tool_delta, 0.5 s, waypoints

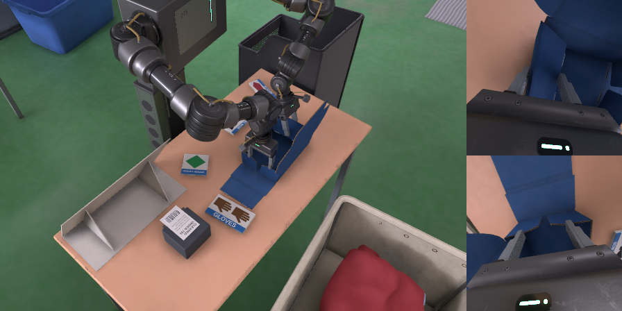R 92 1166 901, 1 100 0, -80 1 61, 82. L 226 1195 1079, 23 91 -36, -59 -16 -79, 56. Base. Camera 1252, -1 78 62, 100 1 0

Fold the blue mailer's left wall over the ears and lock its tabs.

R502501515499500500502 L494488524528509514472 B500500500
